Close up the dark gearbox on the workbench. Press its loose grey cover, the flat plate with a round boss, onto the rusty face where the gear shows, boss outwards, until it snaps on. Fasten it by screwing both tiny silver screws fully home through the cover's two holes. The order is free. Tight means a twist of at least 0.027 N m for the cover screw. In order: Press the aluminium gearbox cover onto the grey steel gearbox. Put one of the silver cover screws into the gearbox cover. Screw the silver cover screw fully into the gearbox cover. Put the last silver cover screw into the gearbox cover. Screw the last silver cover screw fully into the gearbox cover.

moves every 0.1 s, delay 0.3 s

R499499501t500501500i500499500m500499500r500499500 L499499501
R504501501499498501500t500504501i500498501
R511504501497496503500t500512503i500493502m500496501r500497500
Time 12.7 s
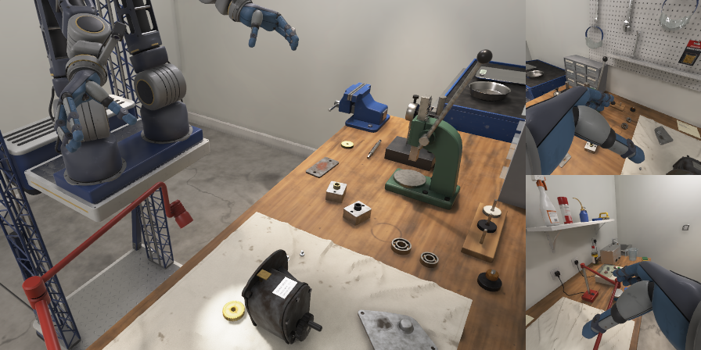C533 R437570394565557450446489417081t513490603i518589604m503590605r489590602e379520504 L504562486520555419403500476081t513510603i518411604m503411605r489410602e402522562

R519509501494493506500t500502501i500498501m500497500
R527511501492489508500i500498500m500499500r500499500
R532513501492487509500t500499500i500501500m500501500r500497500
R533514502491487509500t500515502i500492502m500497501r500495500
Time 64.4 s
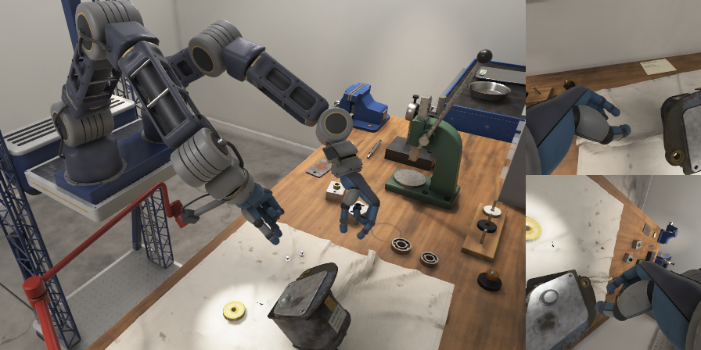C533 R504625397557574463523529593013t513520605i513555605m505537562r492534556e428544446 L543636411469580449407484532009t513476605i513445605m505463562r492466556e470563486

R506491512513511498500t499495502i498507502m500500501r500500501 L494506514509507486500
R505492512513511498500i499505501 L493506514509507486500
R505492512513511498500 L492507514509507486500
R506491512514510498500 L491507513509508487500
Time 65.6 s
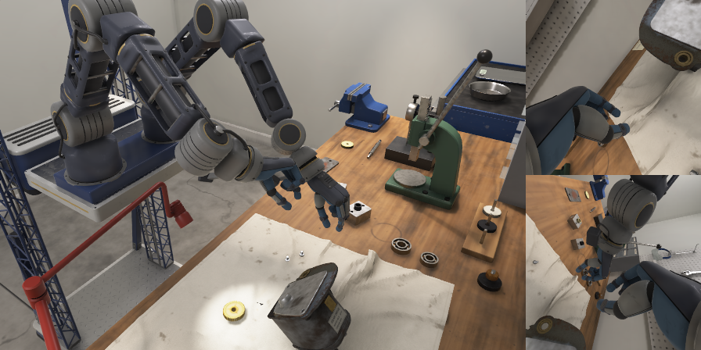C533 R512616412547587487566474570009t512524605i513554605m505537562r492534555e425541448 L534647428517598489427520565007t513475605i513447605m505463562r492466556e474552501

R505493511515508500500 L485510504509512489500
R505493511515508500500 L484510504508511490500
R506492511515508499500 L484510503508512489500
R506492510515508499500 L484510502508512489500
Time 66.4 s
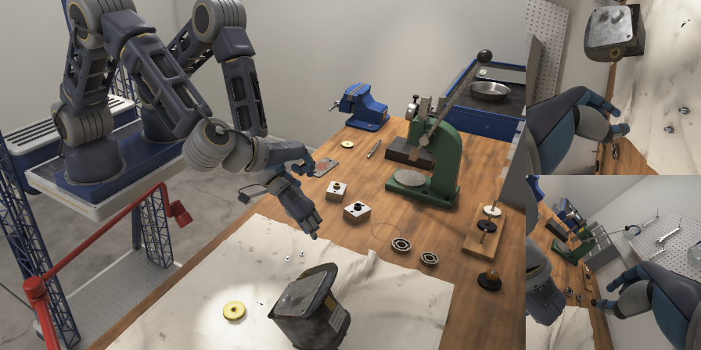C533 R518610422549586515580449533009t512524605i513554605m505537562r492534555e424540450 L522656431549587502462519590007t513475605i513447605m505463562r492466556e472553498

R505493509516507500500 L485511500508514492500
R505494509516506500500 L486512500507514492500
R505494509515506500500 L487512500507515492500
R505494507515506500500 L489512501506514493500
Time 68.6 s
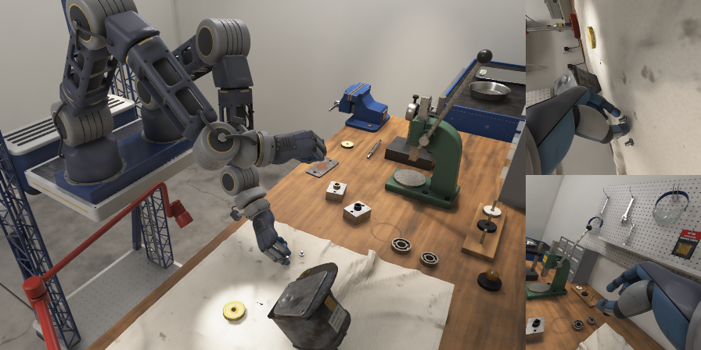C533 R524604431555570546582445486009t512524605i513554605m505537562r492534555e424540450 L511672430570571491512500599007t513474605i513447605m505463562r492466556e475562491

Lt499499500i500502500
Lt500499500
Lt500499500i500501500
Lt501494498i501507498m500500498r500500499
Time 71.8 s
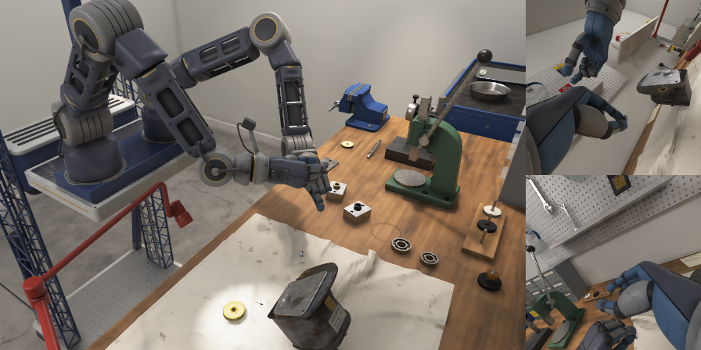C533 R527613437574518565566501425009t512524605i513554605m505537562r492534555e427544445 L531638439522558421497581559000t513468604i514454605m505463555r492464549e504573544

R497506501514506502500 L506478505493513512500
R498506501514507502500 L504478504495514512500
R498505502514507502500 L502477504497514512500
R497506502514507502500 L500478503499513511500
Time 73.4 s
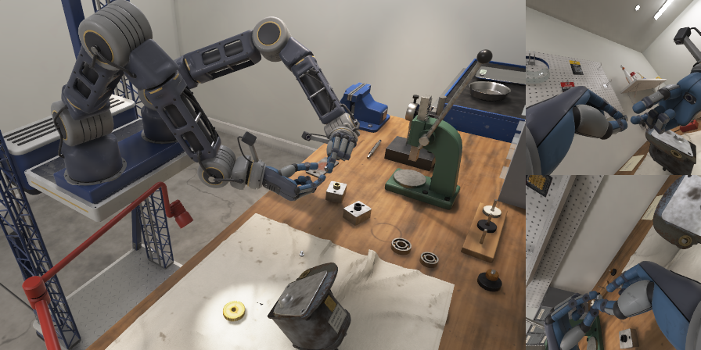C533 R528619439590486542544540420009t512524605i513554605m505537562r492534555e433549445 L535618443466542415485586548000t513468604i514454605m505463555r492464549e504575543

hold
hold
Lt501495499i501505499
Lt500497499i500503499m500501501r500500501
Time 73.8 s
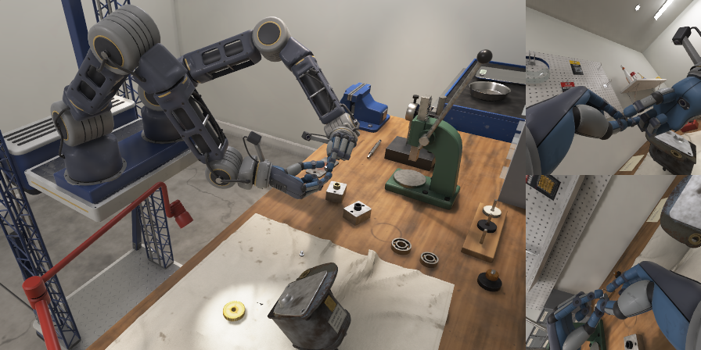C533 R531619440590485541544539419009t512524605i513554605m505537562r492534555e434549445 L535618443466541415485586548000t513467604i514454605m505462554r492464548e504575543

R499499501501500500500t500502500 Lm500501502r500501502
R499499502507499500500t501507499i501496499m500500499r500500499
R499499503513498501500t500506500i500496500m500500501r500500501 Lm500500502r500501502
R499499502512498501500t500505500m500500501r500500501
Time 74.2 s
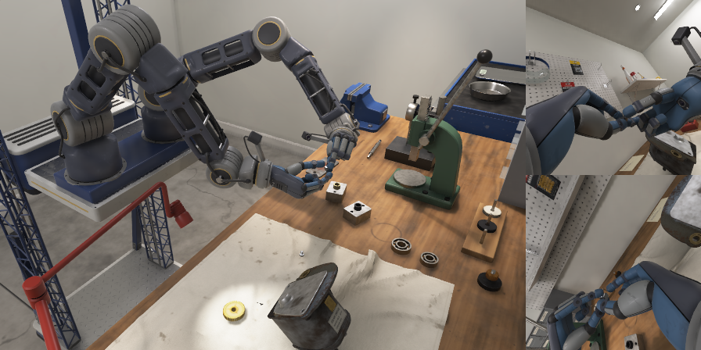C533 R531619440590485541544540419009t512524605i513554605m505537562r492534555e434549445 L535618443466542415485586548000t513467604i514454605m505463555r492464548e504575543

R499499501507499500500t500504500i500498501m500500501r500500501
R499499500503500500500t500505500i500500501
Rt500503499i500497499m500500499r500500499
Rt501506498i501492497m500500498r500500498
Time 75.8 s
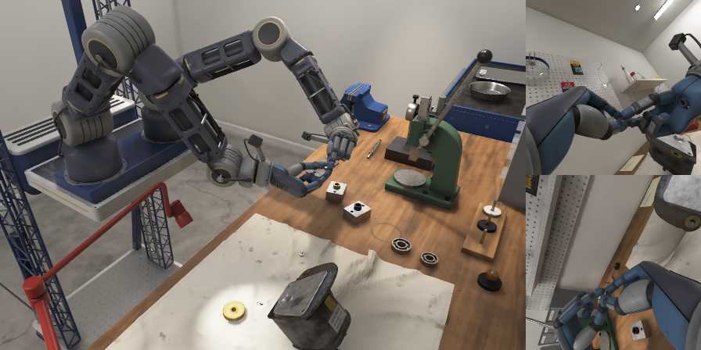C533 R531619441589479540545553428000t512532604i513549605m505537555r492534550e432550443 L535618443466542415485586548000t513469604i514453605m505463557r492465551e504575543

Lt500502500i500497500r500501503
Li500498500r500501504
Rt502510497m500501499r500501499 Lm500500502
Lt500501500r500500502
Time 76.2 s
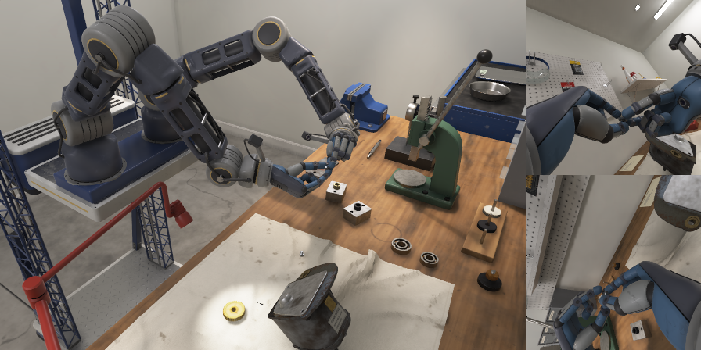C533 R531619441589479540545553428000t512532604i514549605m505537553r492535548e432550443 L535618443466542415485586548005t513473604i513448605m505463558r492466551e504575543

R498499500 Lm500500502
R497499499
R493500498 Lm500500501
R490501497 Lm500500501
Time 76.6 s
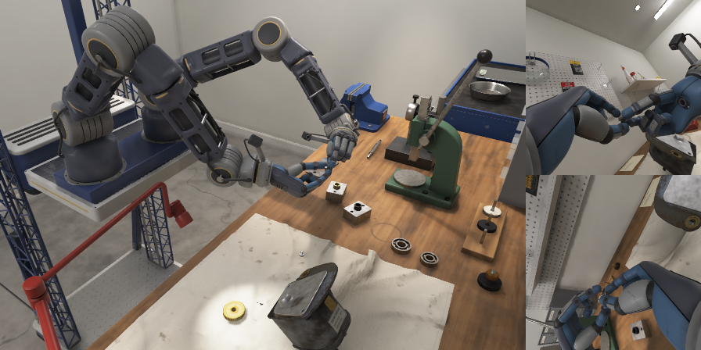C533 R531619441589479540545553428000t512532604i514549605m505538552r492536547e432550443 L535618443466541415485586548006t513474604i513447605m505463560r492466555e504575543

R487502495e496499499
R487502495
R491501497 Lm500501501
hold
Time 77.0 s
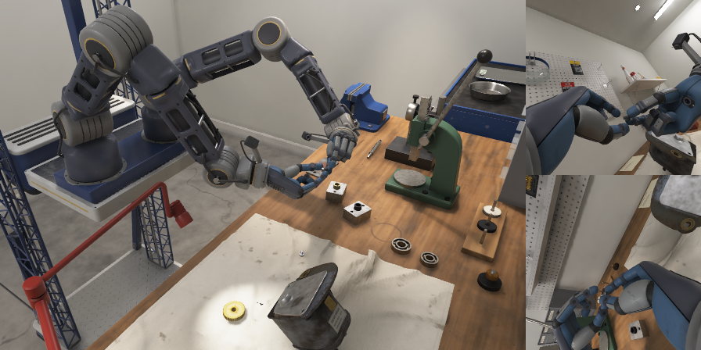C533 R528619440589479540545553428000t512532604i514549605m505538552r492536547e430549442 L535618443466542415485586548007t513474604i513447605m505463561r492466555e504575543

hold
hold
R497501497497500502500t503510497
R494502493493501504500
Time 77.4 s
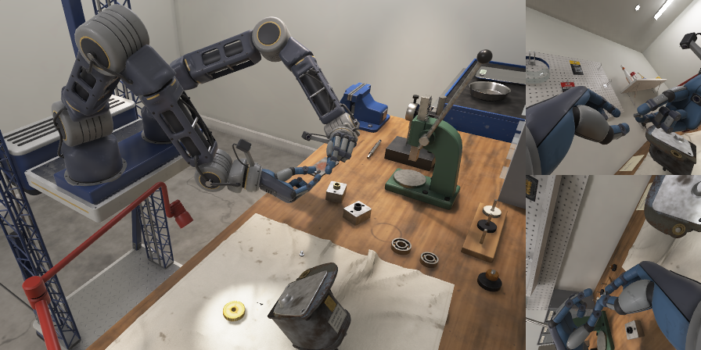C533 R525620439589479540545553428000t512532604i514549605m505538552r492536547e429549442 L535618443466542415485586548006t513474604i513447605m505464562r492466555e504575543

R492504490489502506500
R490506488486502508500
R490508487484503508500
R490508486484503508500
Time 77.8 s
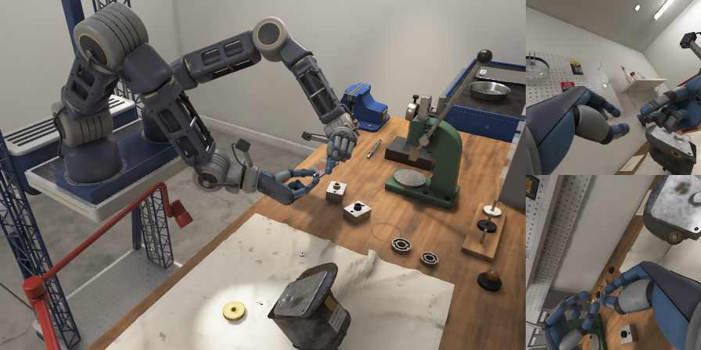C533 R523622436591488541541548422000t514532604i514549605m505538552r492536547e429547443 L534618443466541415485586548006t513474604i513447605m505464562r492466555e504575543

R490508486484503509500
R490508487484503509500
R491509487485503508500
R491509487485503508500
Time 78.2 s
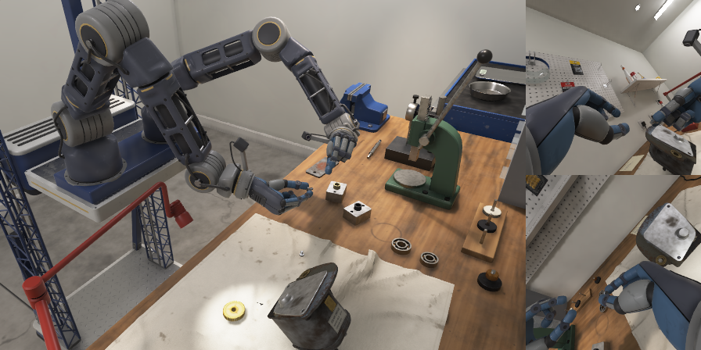C533 R519626429592510537532532411000t514532604i514549605m505538552r492536547e429545447 L535618443466541415485586548006t513474604i513447605m505464562r492466555e504575543

R491509487485503509500
R491508487484503509500
R492509487484503509500
R492509487485503509500
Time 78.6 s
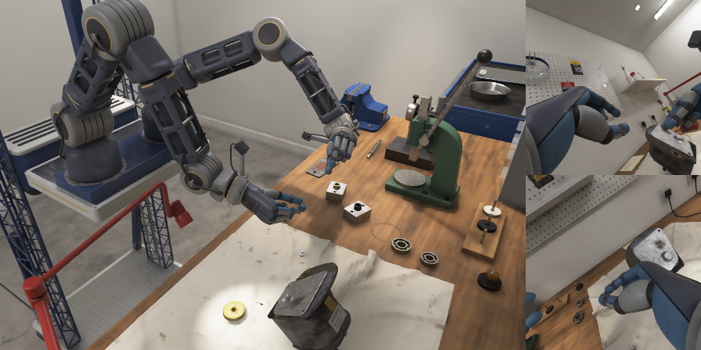C533 R515631423591530528525515404000t514532604i514549605m505538552r492536547e431545450 L535618443466542415485586548006t513474604i513447605m505464562r492466555e504575543

R492509487485503508500
R492510487484503508500
R493510487484503509500e516507510
R493509487485503509500
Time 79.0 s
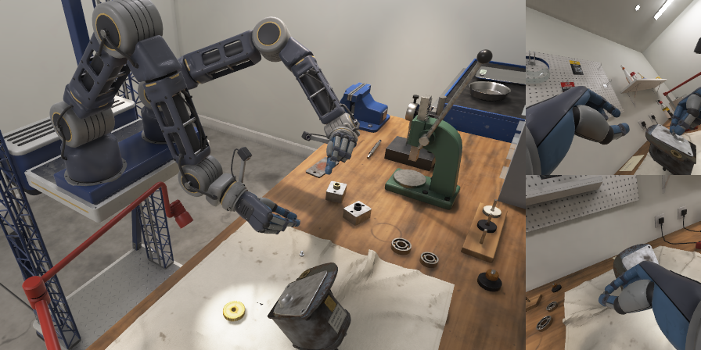C533 R512636417587547515520494402000t514532604i514549605m505538552r492536547e435546453 L534618443466542415485586548006t513474604i513447605m505464562r492466555e504575543

R493510487485503508500
R494510487484503508500
R495510487484502509500
R495510487485503509500
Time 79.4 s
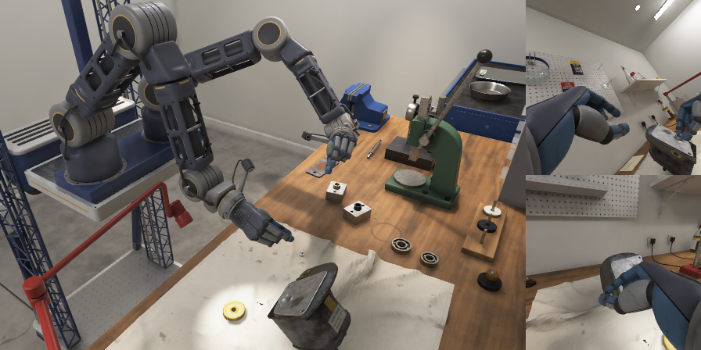C533 R509642410580560499518474405000t514532604i514549605m505538552r492536547e441549457 L534618443466541415485586548006t513474604i513447605m505464562r492466555e504575543

R495510487485503508500
R495510487484503508500
R496510486484503508500t500509497i501489496
R498510486485503508500
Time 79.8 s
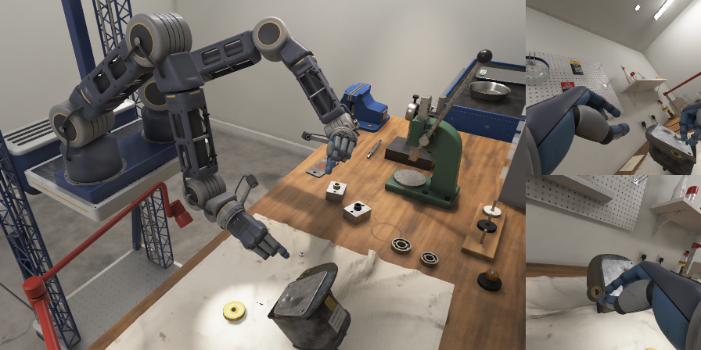C533 R507647404571567481520455413000t514532604i514549605m505538552r492536547e448554460 L535618443466542415485586548006t513474604i513447605m505464562r492466555e504575543

R499508489488502507500
R499506492491502505500
R501504495495501502500
R502504496
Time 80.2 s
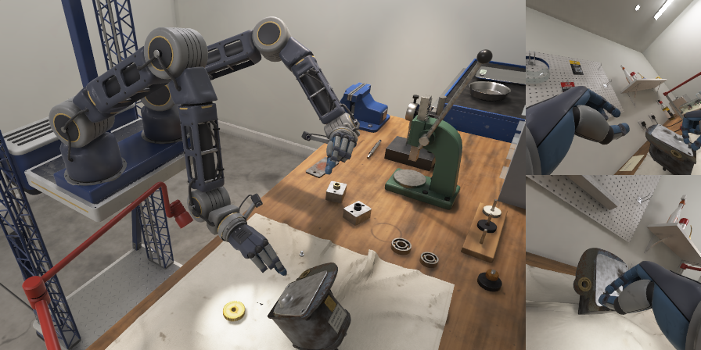C533 R506651397562569463523439424000t513532604i513549605m506538552r492536547e455562462 L535618443466542415485586548006t513474604i513447605m505464562r492466555e504575543

hold
hold
hold
R499501501500500499500
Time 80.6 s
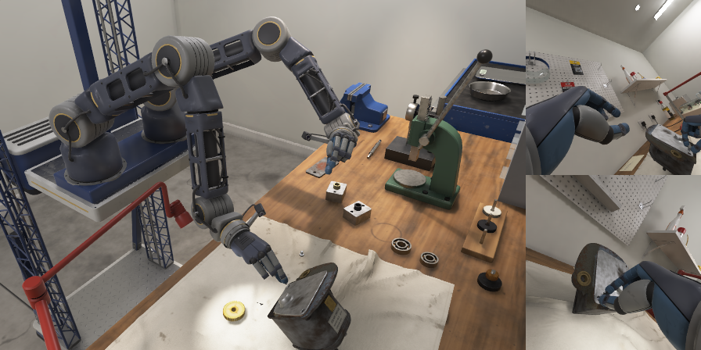C533 R507653395560569460524436427000t513532604i513549605m506538552r492536547e457565462 L535618443466542415485586548006t513474604i513447605m505464562r492466555e504575543

R499502502499500497500
R500502501
R501501500
hold
R500500500
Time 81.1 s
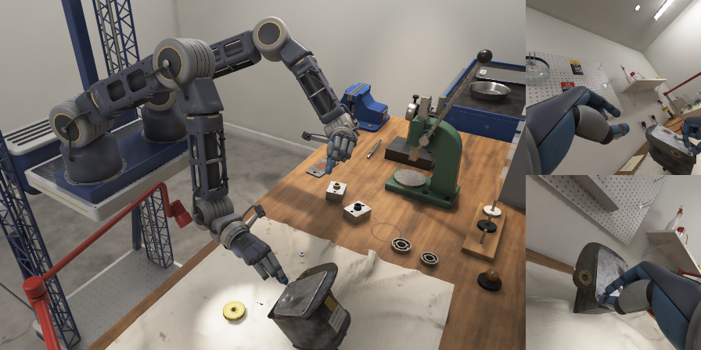C533 R507654395562567459522435427000t513532604i513549605m506538552r492536547e457567461 L535618443466541415485586548006t513474604i513447605m505464562r492466555e504575543

hold
hold
hold
R499500500
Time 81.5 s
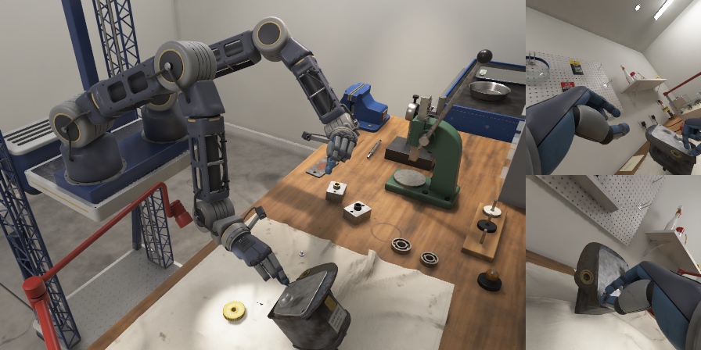C533 R508654395562567459522435427000t513532604i513549605m506538552r492536547e458567461 L535618443466541415485586548006t513474604i513447605m505464562r492466555e504575543

R499500500500499500500
hold
R499500500
R500500500
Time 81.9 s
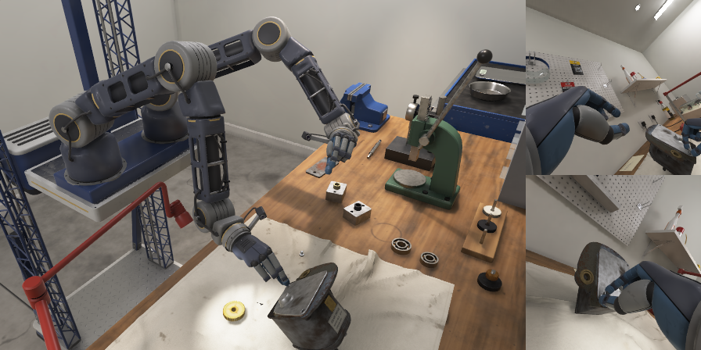C533 R507655395562567459522435427000t513532604i513549605m506538552r492536547e458567461 L535618443466541415485586548006t513474604i513447605m505464562r492466555e504575543

R500500500
R500500500
hold
hold
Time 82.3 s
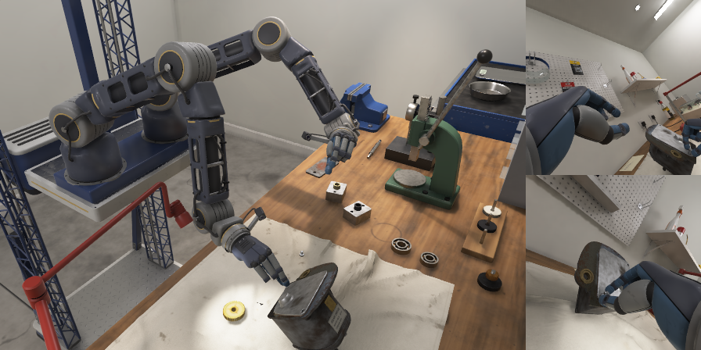C533 R507655395562567460523435427000t513532604i513549605m506538552r492536547e458567461 L535618443466541415485586548006t513474604i513447605m505464562r492466555e504575543

R499499501
R499498501500501501500
R500498502498505504500
R500498502496508507500
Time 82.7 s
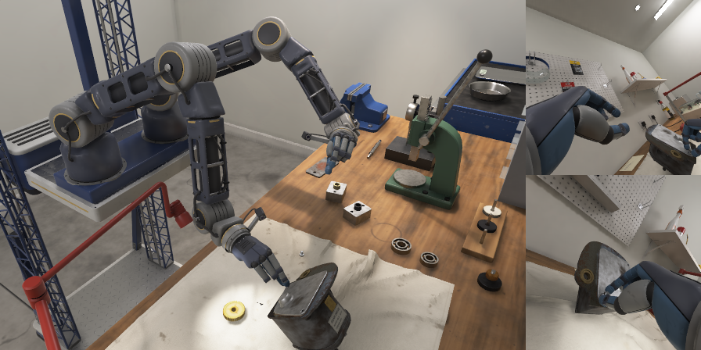C533 R507655395562567460523435427000t513532604i513549605m506538552r492536547e458567461 L535618443466541415485586548006t513474604i513447605m505464562r492466555e504575543

R500498502497506505500
hold
R499499500
hold
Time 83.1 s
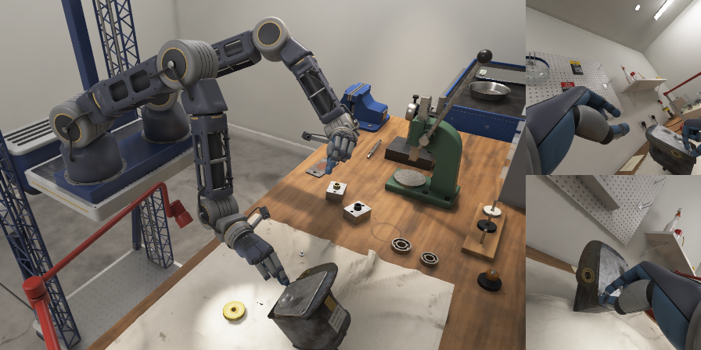C533 R508655395555569453522434428000t513531604i513549605m506538552r492536547e459567465 L535618443466541415485586548006t513474604i513447605m505464562r492466555e504575543

hold
R498498499503496496500
R497498499505491493500
R497499499504493495500
hold
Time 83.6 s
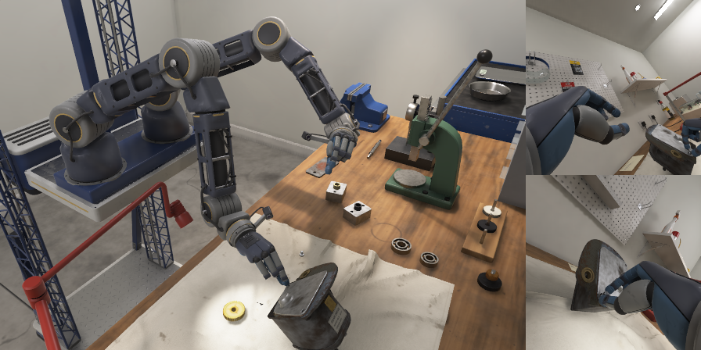C533 R507654395556569455521435427000t513531604i513549605m506538552r492536547e458567464 L535618443466541415485586548006t513474604i513447605m505464562r492466555e504575543

hold
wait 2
R500499500
R500500500
hold
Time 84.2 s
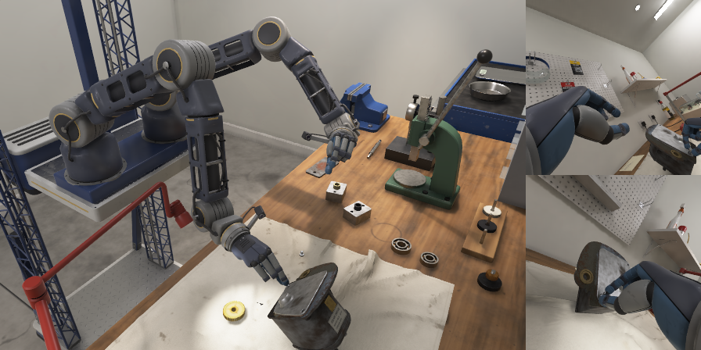C533 R507654395562568461523437426000t513531604i513549605m506538552r492536547e457566461 L535618443466541415485586548006t513474604i513447605m505464562r492466555e504575543

hold
R500500500
hold
hold
hold
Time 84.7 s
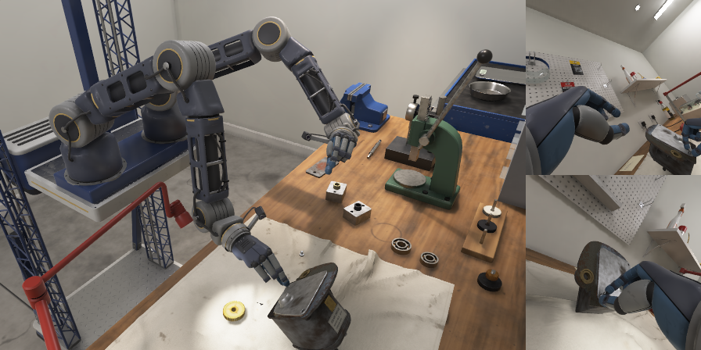C533 R507655395562568461523436426000t513531604i513549605m506538552r492536547e457567461 L535618443466541415485586548006t513474604i513447605m505464562r492466555e504575543

hold
R500498500
hold
R500499500
hold
R499500500
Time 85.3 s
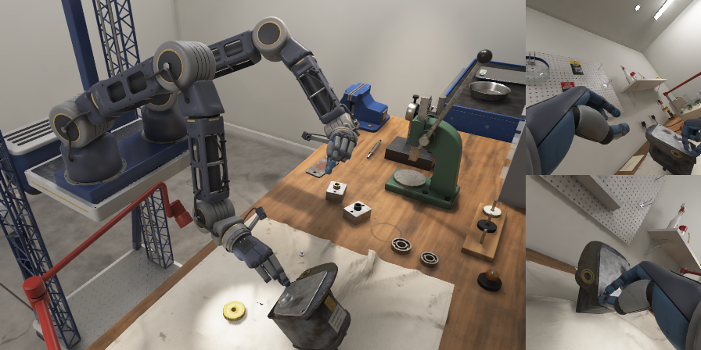C533 R508655395562568461523437426000t513531604i513549605m506538552r492536547e457567461 L535618443466541415485586548006t513474604i513447605m505464562r492466555e504575543

R500500500
hold
hold
Rt501508497i501492497
Rt500499499i500501499m500500501r500500501
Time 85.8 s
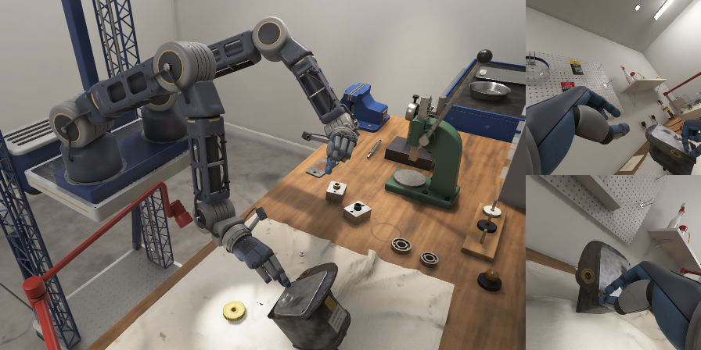C533 R508655395562568461523437426000t513531604i513549605m506538552r492536547e457567460 L535618443466541415485586548006t513474604i513447605m505464562r492466555e504575543

Rt500495500i500505500m500500502r500499502
Rt497496500i502504500m500500503
Rt494499500i506502500r500499502
Rt491502500i508498500m500500502r500500502
Rt492504500i508496500
Rt497506500i504494500m500500501
Rt503508500i499492499m500500501r500500501
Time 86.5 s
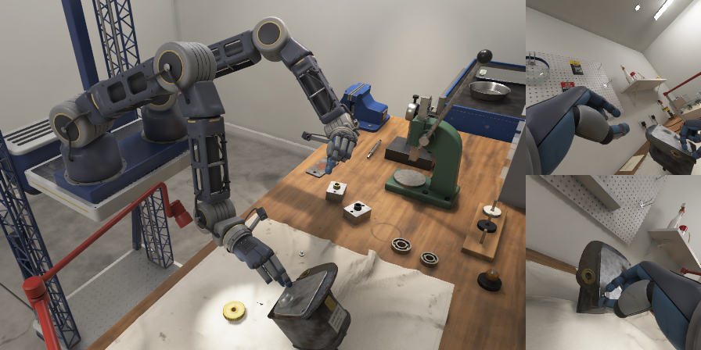C533 R508655395562568461523437426005t509528604i517553605m506538555r492535549e457567460 L535618443466541415485586548006t513474604i513447605m505464562r492466555e504575543

Rt507510499i495490498
Rt509507499m500500501r500500501
hold
Rt508506499i498495498
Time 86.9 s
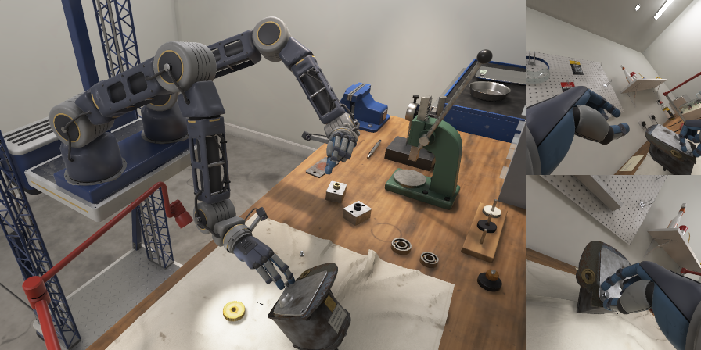C533 R508655395562568461523437426000t505533605i521546605m505538556r492535551e457567460 L535618443466541415485586548006t513474604i513447605m505464562r492466555e504575543

Rt508507498i498494497
Ri497493497
Rt507509497m500500501
Ri498492497r500500501
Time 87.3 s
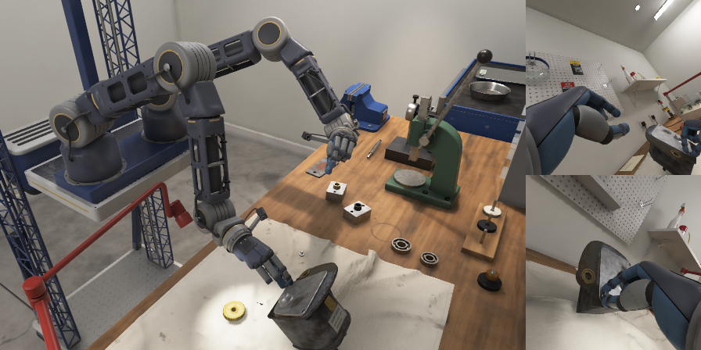C533 R508655395562568461523436426000t508533605i519547605m505538557r492535551e457567460 L535618443466541415485586548006t513474604i513447605m505464562r492466555e504575543

Rt507510496i499491497
hold
Rt503500499i499500499
Rt502498500i499503500
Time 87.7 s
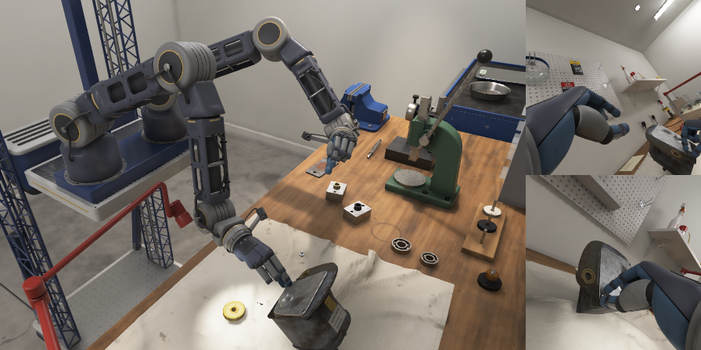C533 R508655395562568461523437426000t510531605i515548605m505538558r492535552e457567460 L535618443466541415485586548006t513474604i513447605m505464562r492466555e504575543

Rt501496500i499505500
Rt499497500i500504500
Rt495498500i504502500
Rt491501500i507499500
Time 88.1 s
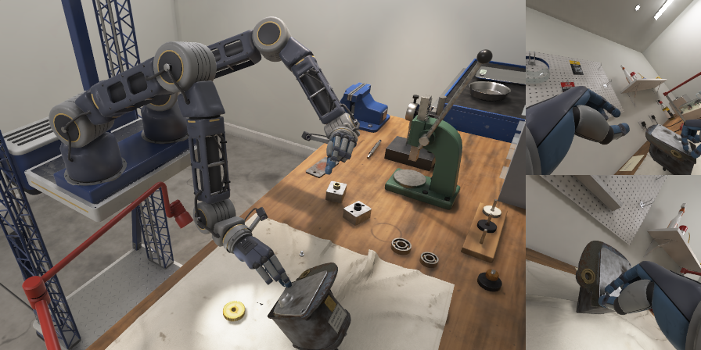C533 R508655395562568461523437426003t514529605i513551605m505538558r492535552e457567460 L535618443466541415485586548006t513474604i513447605m505464562r492466555e504575543

Rt490504500i509496500
Rt494506499i506495499
Rt500508499i501493499
Rt506510499i497491498
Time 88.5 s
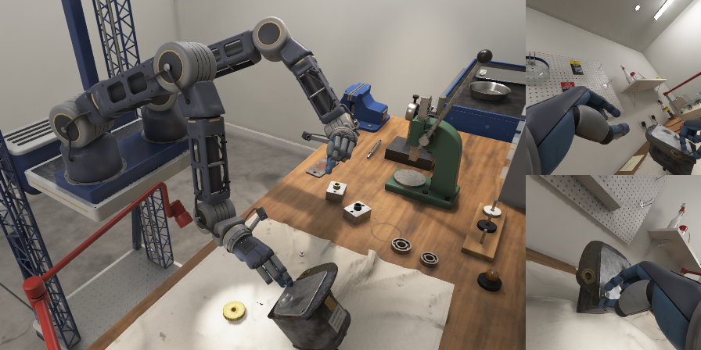C533 R508655395562568461523437426004t506528605i520552606m505538558r492535552e457567460 L535618443466541415485586548006t513474604i513447605m505464562r492466555e504575543

Rt508510498i495490497
Rt509506499i497494498
Ri497495498
R499499500
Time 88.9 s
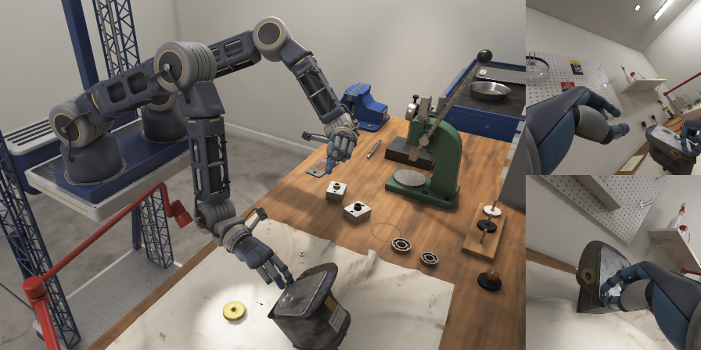C533 R508655395562568461523437426000t505535605i520545605m505538558r492535552e457567460 L535618443466541415485586548006t513474604i513447605m505464562r492466555e504575543

Rt508507498i497494498
Rt508508497i497493497
hold
hold
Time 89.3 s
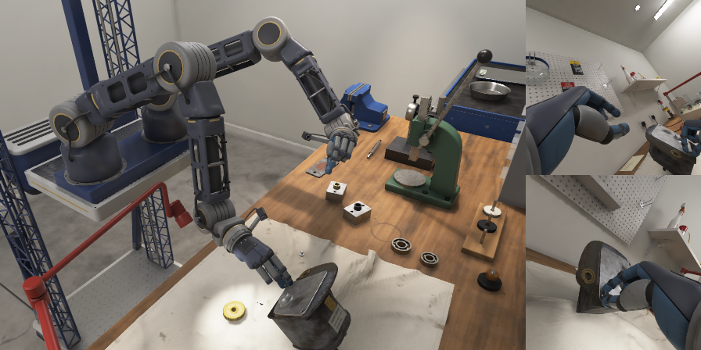C533 R508655395562568461523436426000t508533605i518547605m505538558r492535552e457567460 L535618443466541415485586548006t513474604i513447605m505464562r492466555e504575543

Rt506510496
Ri500491497
Rt502499500i498502500
Rt502496500i498505500
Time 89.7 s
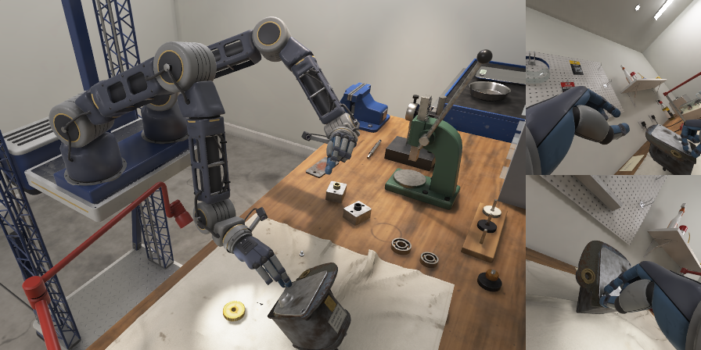C533 R508655395562568461523437426000t511531605i515549605m505538558r492535552e457567460 L535618443466541415485586548006t513474604i513447605m505464562r492466555e504575543

Rt501496500
Rt498497500i502503500
Rt493500500i506500500
Rt490503500i509497500
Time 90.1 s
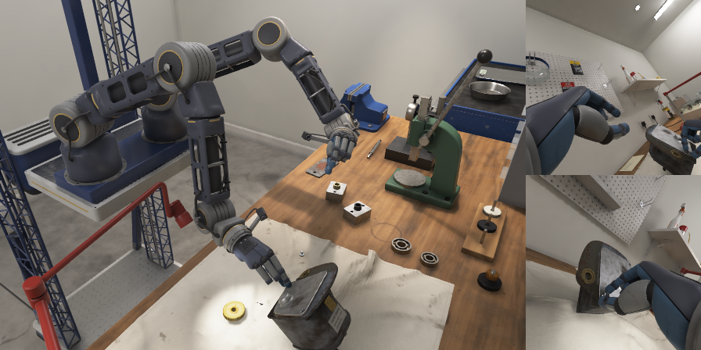C533 R508655395562568461523436426004t513528605i513552605m506538558r492535552e457567460 L535618443466541415485586548006t513474604i513447605m505464562r492466555e504575543

Rt491505500i508496500
Rt497507499i503494499
Rt504509499i498492498
Rt508510498i495490497
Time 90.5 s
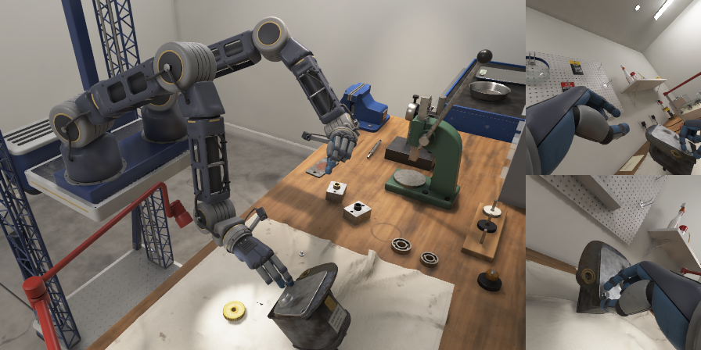C533 R508655395562568461523437426003t504529605i521551605m506538558r492535552e457567460 L535618443466541415485586548006t513474604i513447605m505464562r492466555e504575543

Rt509506499i496493498
hold
Rt508506499i498494498
Rt508507498
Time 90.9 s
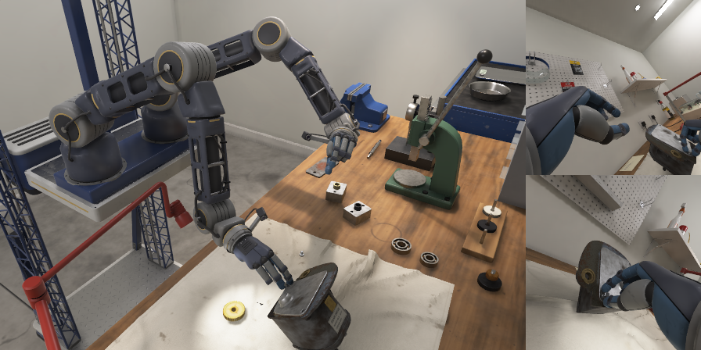C533 R508655395562568461523437426000t506534604i519546605m506538558r492535552e457567460 L535618443466541415485586548006t513474604i513447605m505464562r492466555e504575543

Ri498493497
Rt507508497i497492497
Rt507509497
hold
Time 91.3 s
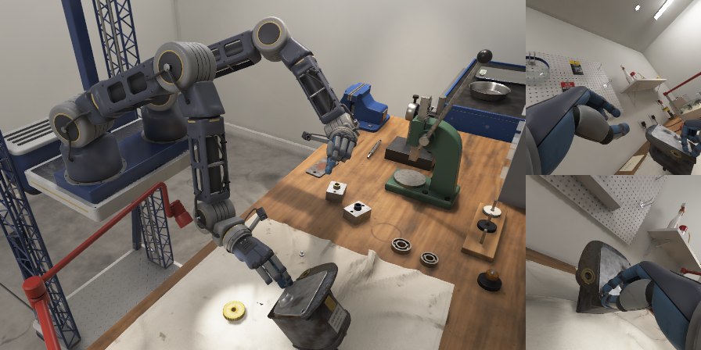C533 R508655395562568461523437426000t508533605i518548605m506538558r492535552e457567460 L535618443466541415485586548006t513474604i513447605m505464562r492466555e504575543

Rt507510496
Rt503500500i498501500
Rt503497500i499503500
Rt502496500i499505500
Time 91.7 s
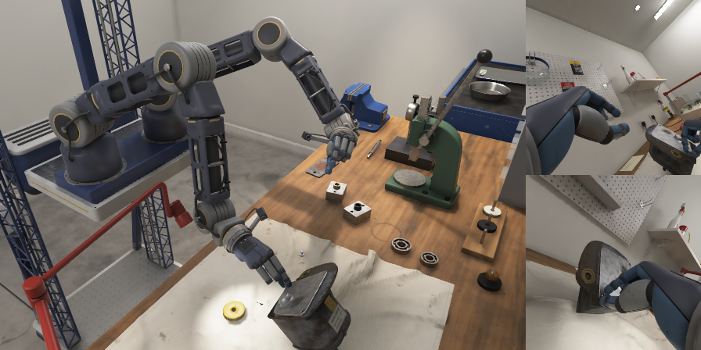C533 R508655395562568461523436426000t511531605i514549606m506538558r492535552e457567460 L535618443466541415485586548006t513474604i513447605m505464562r492466555e504575543

Rt500497499i501504499
Rt495499499i505502499
Rt491502500i508498500
Rt490504500i509496500
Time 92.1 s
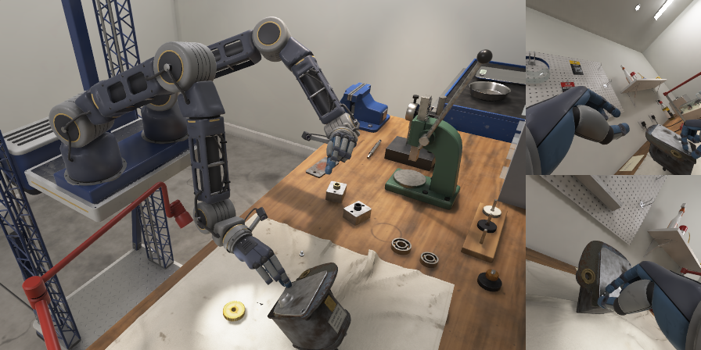C533 R508655395562568461523437426005t514528605i513552605m506538558r492535552e457567460 L535618443466541415485586548006t513474604i513447605m505464562r492466555e504575543

Rt494506500i505495500
Rt501508499i500493499
Rt507510499i496490498
Rt508510498i495490497
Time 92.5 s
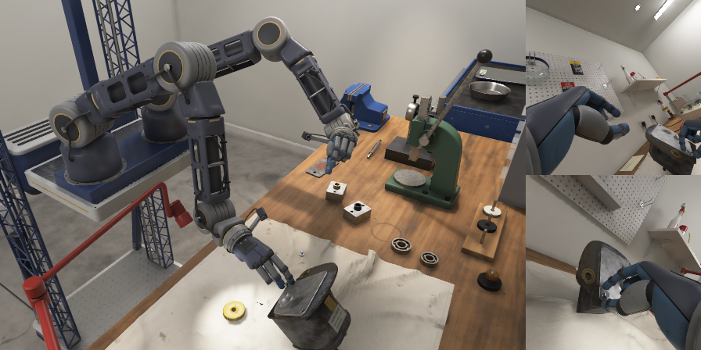C533 R508655395562568461523437426001t504530605i523550605m506538558r492535552e457567460 L535618443466541415485586548006t513474604i513447605m505464562r492466555e504575543

Rt508505499i496494498
Rt508505499i497495498
hold
hold
